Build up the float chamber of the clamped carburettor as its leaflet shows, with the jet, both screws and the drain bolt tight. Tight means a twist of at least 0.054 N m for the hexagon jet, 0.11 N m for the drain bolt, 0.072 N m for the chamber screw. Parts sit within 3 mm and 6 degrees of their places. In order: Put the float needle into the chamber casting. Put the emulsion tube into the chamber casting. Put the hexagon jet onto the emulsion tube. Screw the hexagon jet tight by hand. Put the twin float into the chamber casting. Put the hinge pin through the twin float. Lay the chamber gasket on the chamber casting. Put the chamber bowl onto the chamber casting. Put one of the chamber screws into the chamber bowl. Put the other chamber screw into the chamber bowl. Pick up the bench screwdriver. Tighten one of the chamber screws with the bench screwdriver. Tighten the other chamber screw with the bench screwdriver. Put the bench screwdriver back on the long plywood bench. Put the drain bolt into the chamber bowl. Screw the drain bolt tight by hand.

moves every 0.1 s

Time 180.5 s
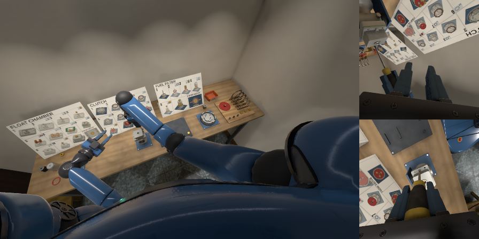C557 R434661347499600501512501401030e495622298 L393658330531528591428445542028e442651234

R500505500
R500505500499503500500
R500503500500519500500
R501502499500535500500
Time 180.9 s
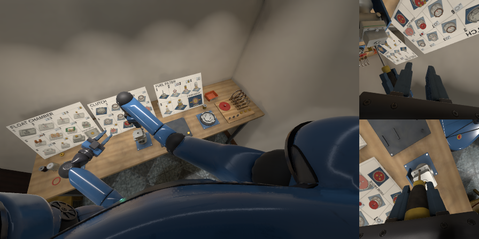C557 R434662347499600501500501400030e495622298 L393658330531528591428445542028e442651235

R501502500500542500500
R500502500499544500500
R500502500499544500500
R500502499500544500500
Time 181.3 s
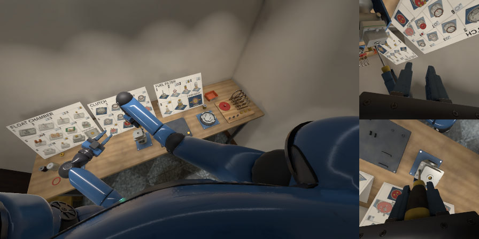C557 R434662347500600501440501420030e495621298 L393658330531528591428445542028e442651235

R500502499500544500500
R501502500500542500500
R501502500500526500500
R500502500499509500500
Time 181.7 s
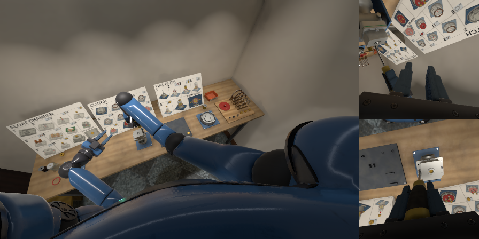C557 R434662347501600501407501463030e495621298 L393658330531528591428445542028e442651235

hold
R500502500500501500500
hold
hold
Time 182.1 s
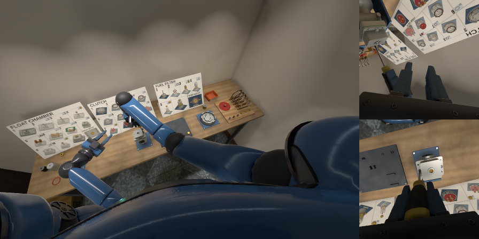C557 R434662347501600501406501465030e494621298 L393658330531528591428445542028e442651235

R500502499500514500500
R501502500500527500500
R501502500499532500500
R501502500499533500500
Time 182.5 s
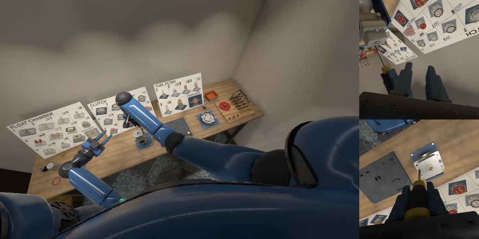C557 R434662347501600501400501496030e495621298 L393658330531528591428445542028e442651235

R500502499500534500500
R500502499500534500500
R500502499500533500500
R500502500500531500500
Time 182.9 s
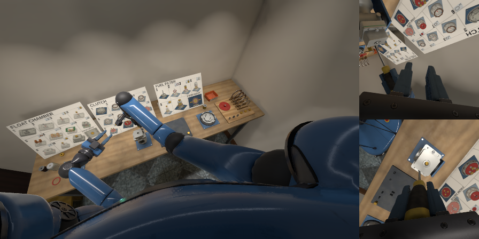C557 R434662347501600500410501544030e494621298 L393658330531528591428445542028e442651235

R500502500499520500500
R500502500499508500500
R500502500500503500500
hold
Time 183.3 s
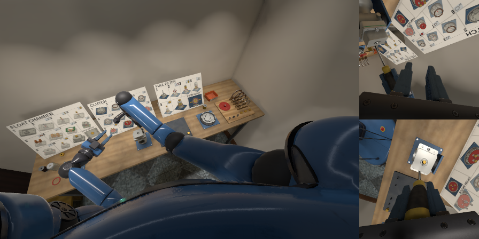C557 R434662347502600500419501559030e494620298 L393658330531528591428445542028e442651235

R501500499
R501491499
R499480500500500501500
R494469499502493503500
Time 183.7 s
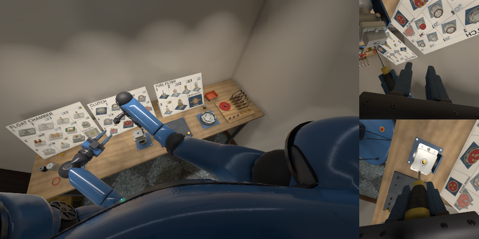C557 R434660346501600500419500559030e495621297 L393659329531529591428445542028e442651234

R490468495504485505500
R485484490501476502500
R482494491499470497500
R479499492498467495500
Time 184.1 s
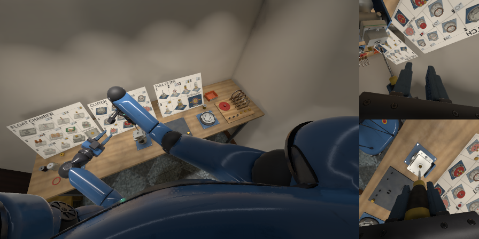C557 R427651345498600502404498529030e490617299 L393658330531528591428445542028e441651235

R479501493499468497500
R481501493499470499500
R485502493500473500500
R489502494500479500500
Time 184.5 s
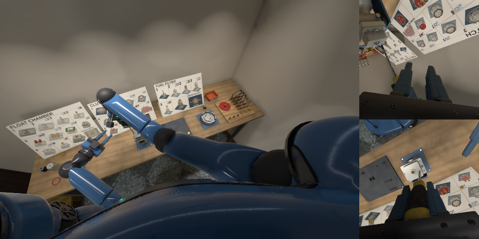C557 R420652341501600500401501483030e485610297 L393659330531528591428445542028e442651234

R493503495500486500500
R496502498500493501500
R498501500
R500500501500500500500
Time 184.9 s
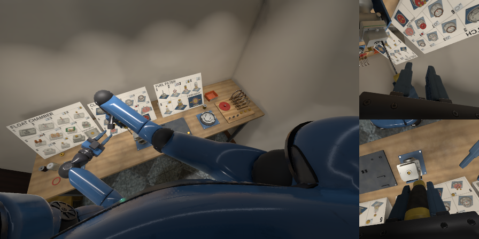C557 R417653340500600500405501470030e483609297 L393658330531528591428445542028e442651235

hold
R501500499500501500500
R501501499500506500500
R501502500500510500500
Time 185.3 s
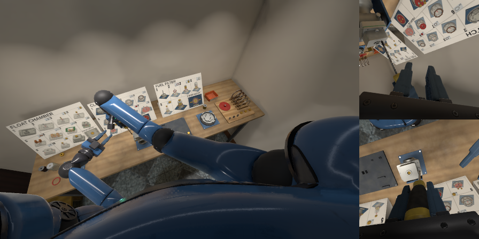C557 R417654340501600500404501474030e483609297 L393658330531528591428445542028e442651234

R500503500500512500500
R500504500500513500500
R500504501500514500500
R501503501500514500500
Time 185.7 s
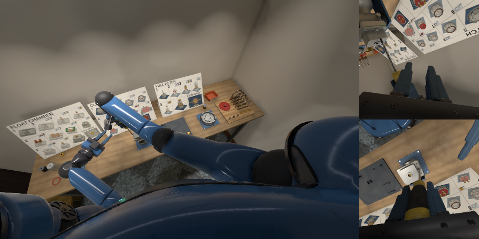C557 R417656340501600500400501493030e483609297 L393658330531528591428445542028e442651234

R501503500500513500500
R501505500500511500500
R501508500500507500500
R500511500
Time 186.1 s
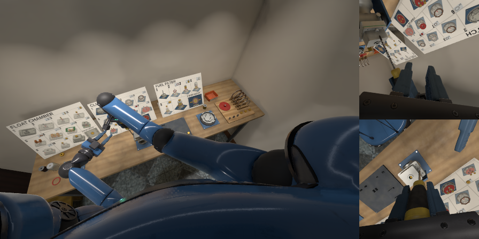C557 R418658340501600500400501509030e484610297 L393658330531528591428445542028e442651235

R500509500
R500505500
R500504499
R500504499500503500500
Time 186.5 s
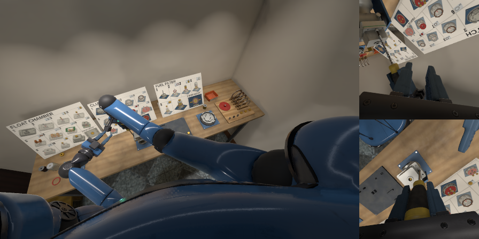C557 R418661340501600500400501509030e484610297 L393658330531528591428445542028e442651234

R500502500500518500500
R501502500500533500500
R500502500500540500500
R500502500500542500500
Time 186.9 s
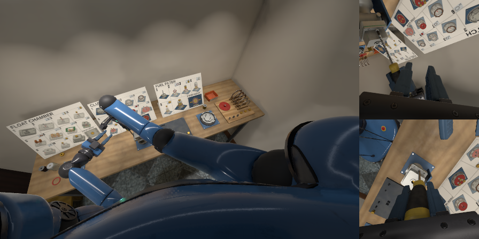C557 R417662340501600500409501542030e484610298 L393658330531528591428445542028e442651235

R500502500500542500500
R500502500500542500500
R500502500500542500500
R500501500500539500500
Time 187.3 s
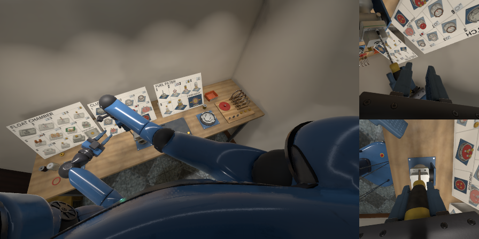C557 R417662340501600499458501591030e484610298 L393658330531528591428445542028e442651235

R500497500500524500500
R500493500500505500500
R500494500500480500500
R501497500500459500500
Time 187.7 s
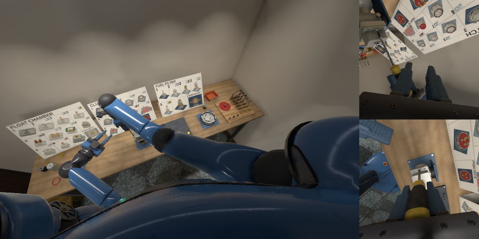C557 R417660340501600499466501594030e484610297 L393659330531528591428445542028e442651234

R501499499500450500500
R500499499500449500500
R500499500500448500500
R500499500500448500500
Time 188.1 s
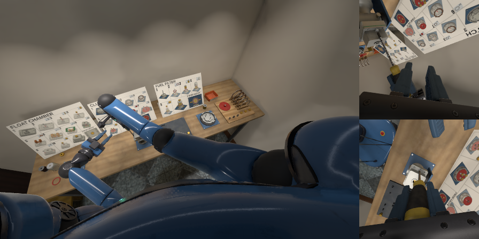C557 R417660340501600500410501543030e484610297 L393658330531528591428445542028e442651235

R500500500500449500500
R500500500500449500500
R501499500500449500500
R501499500500448500500
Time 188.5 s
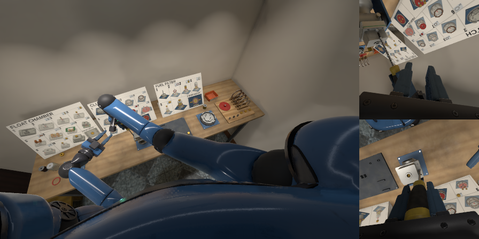C557 R418660340501600501406501467030e484610297 L393658330531528591428445542028e442651234

R500499500500448500500
R500500500500449500500
R500500500500449500500
R500500500500448500500
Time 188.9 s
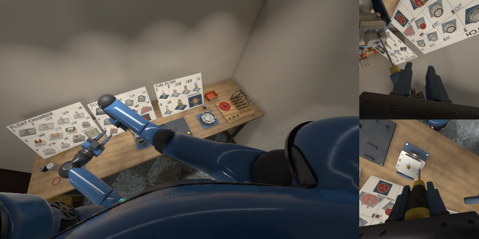C557 R417660340500600501456501410030e484611297 L393658330531528591428445542028e442651234

R500499500500448500500
R500499499500448500500
R501500499500449500500
R501500500500449500500
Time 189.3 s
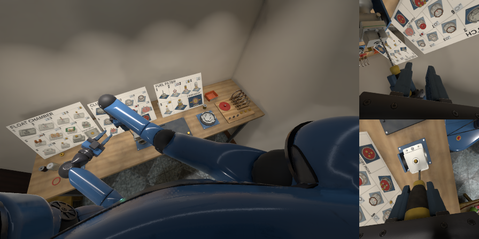C557 R417660340500600501533501406030e484611297 L393658330531528591428445542028e442651234

R500499500500448500500
R499499500500448500500
R500499499500449500500
R500499499500449500500
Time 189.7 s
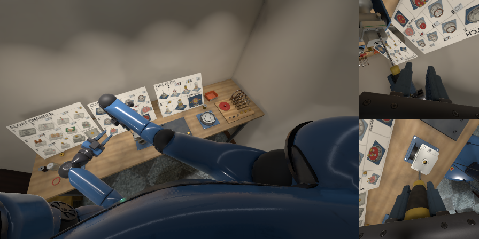C557 R417660340499600500590501456030e484611297 L393658330531528591428445542028e442651234

R500500500500448500500
R500500500500452500500
R501499500500470500500
hold
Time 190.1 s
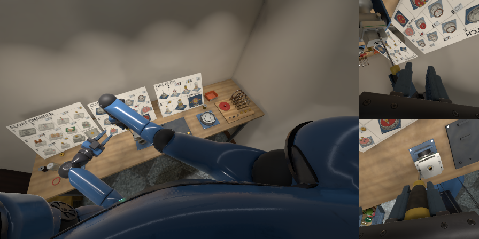C557 R417660340500600500598500520030e484611297 L393658330531528591428445542028e442651234

hold
R500500499500500500500
hold
R500502499
R500504500
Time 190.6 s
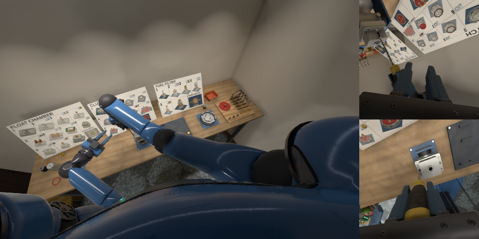C557 R417660340500600499598500521030e484611297 L393658330531528591428445542028e442651234

R500505500
R500504500500503501500
R501503500500521500500
R500502500500541500500
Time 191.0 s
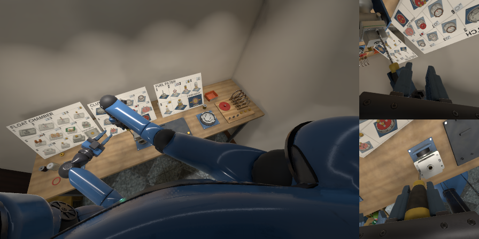C557 R417662340499600500600501499030e484611297 L393658330531528591428445542028e442651235

R500502500500551500500
R500502500500552500500
R500502500500552500500
R500502500500552500500
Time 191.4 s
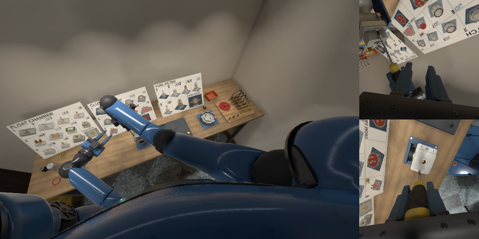C557 R417662340499600500571501429030e484611297 L393658330531528591428445542028e442651235

R500502500500553500500
R500502500500553500500
R500502500500552500500
R500502500500552500500
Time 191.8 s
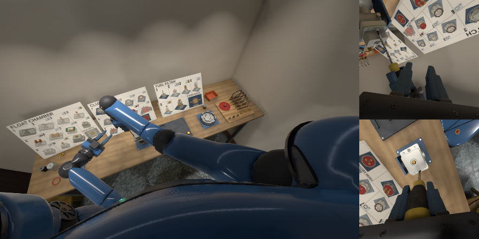C557 R417662340500600501500501400030e484611297 L393658330531528591428445542028e442651235

R500502500500552500500
R501502500500552500500
R501502500500553500500
R500502500500553500500
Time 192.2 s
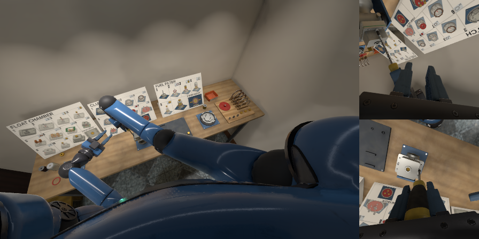C557 R417662340501600501429501430030e484611297 L393658330531528591428445542028e442651235

R500502500500552500500
R500502500500552500500
R501502500500552501500
R501502500500553501500
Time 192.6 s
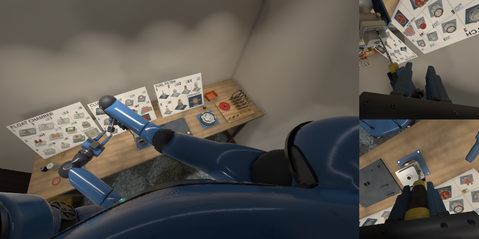C557 R417662340501600500400501500030e484610297 L393658330531528591428445542028e442651235

R500502500500553500500
R500502500500552500500
R500502500500552500500
R500502500500552500500
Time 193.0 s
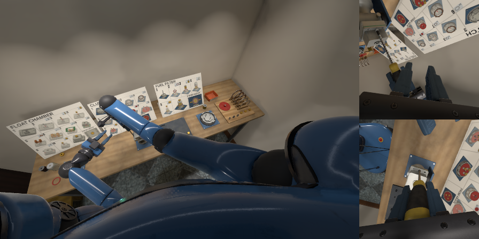C557 R417662340501600500423501564030e484610297 L393658330531528591428445542028e442651235

R500502500500552500500
R500502500500549500500
R500498500500531500500
R500494500500508500500
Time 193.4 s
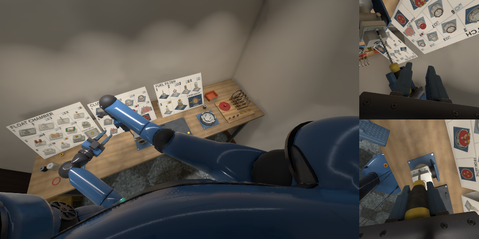C557 R417661340501600499478501597030e484610297 L393658330531528591428445542028e442651234

R500493500500480500500
R500496500500459500500
R500499499500451500500
R500499499500449500500
